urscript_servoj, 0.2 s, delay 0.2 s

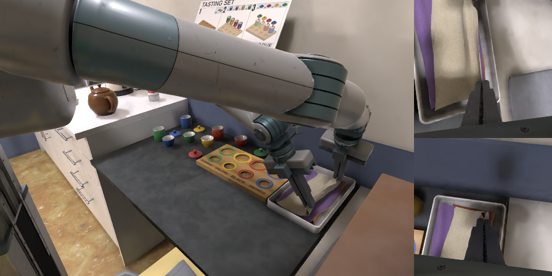R joints 72 16 -102 41 -86 45 7, 843 -176 839, 30 18 -94, 32 -94 -8, 2. L joints 65 -6 -99 64 49 -51 106, 659 -227 840, 36 -33 -87, 28 -85 44, 3. Torso joints 840. Base. Camera 187 -599 1331, 36 82 -45, 91 -42 -4
servoj([1.2626, 0.2813, -1.7840, 0.7105, -1.5076, 0.7895, 0.1191]) # right
rq_move(250) # right
servoj([1.1315, -0.1076, -1.7274, 1.1200, 0.8612, -0.8861, 1.8499]) # left
rq_move(250) # left
set_torso([0.840])
set_base([0.000, 0.000, 0.0000])

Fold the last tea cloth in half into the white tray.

servoj([1.2323, 0.2685, -1.7692, 0.6520, -1.4984, 0.7587, 0.0739]) # right
rq_move(247) # right
servoj([1.1001, -0.1425, -1.7261, 1.0407, 0.8510, -0.8391, 1.8261]) # left
rq_move(245) # left
set_base([0.000, 0.000, -0.0006])
